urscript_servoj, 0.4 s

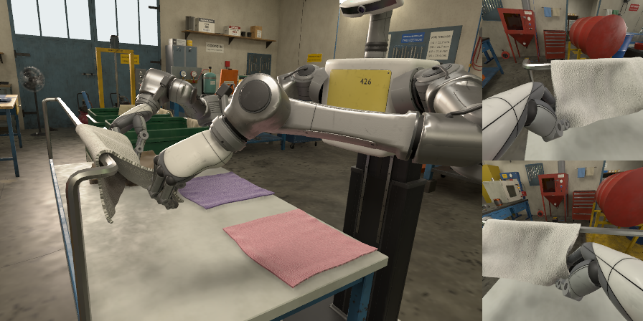R joints 56 45 -42 98 57 -64 73, 759 -119 1030, -3 57 -82, 99 -8 -9, 0, tips 19 49 131, 29 58 135, 7 58 134, -11 54 131. L joints 64 53 -59 100 61 -53 82, 757 117 1026, -2 -57 -82, -99 -8 9, 0, tips 18 -47 132, 18 -60 134, 6 -61 135, -11 -57 132. Torso joints 719. Base. Camera 950 637 1236, -53 -81 -26, -84 54 4
servoj([0.9810, 0.7841, -0.7344, 1.7170, 0.9980, -1.1220, 1.2768]) # right
rq_move(255) # right
set_thumb([0.019, 0.049, 0.131]) # right
set_index([0.029, 0.058, 0.135]) # right
set_middle([0.007, 0.058, 0.134]) # right
set_ring([-0.011, 0.054, 0.131]) # right
servoj([1.1250, 0.9201, -1.0246, 1.7434, 1.0628, -0.9199, 1.4275]) # left
rq_move(255) # left
set_thumb([0.018, -0.047, 0.132]) # left
set_index([0.018, -0.060, 0.134]) # left
set_middle([0.006, -0.061, 0.135]) # left
set_ring([-0.011, -0.057, 0.132]) # left
set_torso([0.719])
set_base([0.000, 0.000, 0.0000])

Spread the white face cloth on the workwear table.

servoj([1.0258, 0.8250, -0.7032, 1.7859, 1.0945, -1.2372, 1.3240]) # right
set_thumb([0.022, 0.077, 0.116]) # right
set_index([0.021, 0.040, 0.126]) # right
set_middle([0.006, 0.048, 0.129]) # right
set_ring([-0.011, 0.055, 0.131]) # right
servoj([1.1840, 0.9664, -0.9954, 1.8098, 1.1841, -1.0282, 1.4460]) # left
set_thumb([0.021, -0.076, 0.116]) # left
set_index([0.021, -0.042, 0.126]) # left
set_middle([0.006, -0.051, 0.130]) # left
